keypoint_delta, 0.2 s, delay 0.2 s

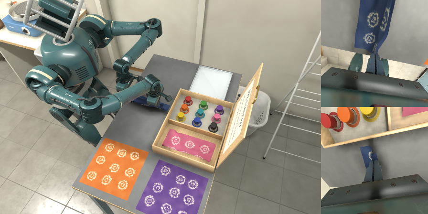R -61 1004 794, 7 98 19, -36 20 -91, 2. L -227 1004 862, -1 100 1, -37 1 -93, 2. Base. Camera 1091, -4 79 61, 100 5 0

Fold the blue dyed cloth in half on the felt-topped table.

R478543448512488531510496524 L484539464502499503498499494
